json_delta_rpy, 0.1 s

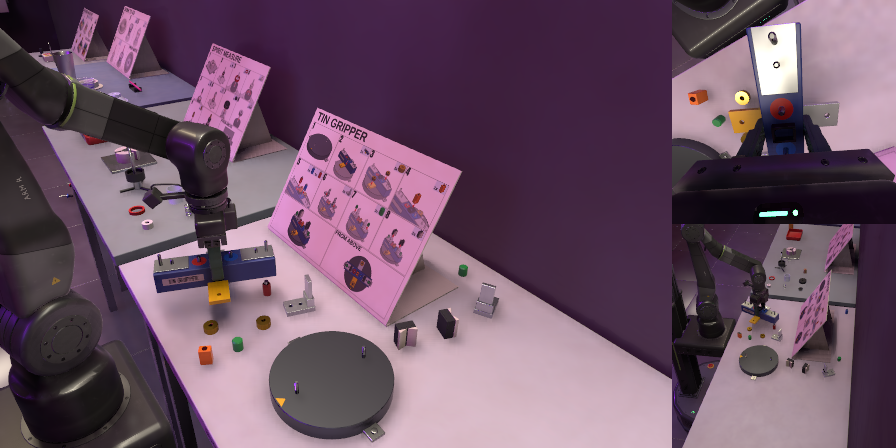R 340 19 87, 0 0 -100, 40 92 0, 48. Base. Camera 59 -695 613, 53 68 -51, 79 -61 0

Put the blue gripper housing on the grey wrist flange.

{"arm": {"position": {"x": -1.7, "y": -16.7, "z": 2.1}, "rotation": {"roll": 0.1, "pitch": -0.3, "yaw": -3.9}, "grip": 0.34}}
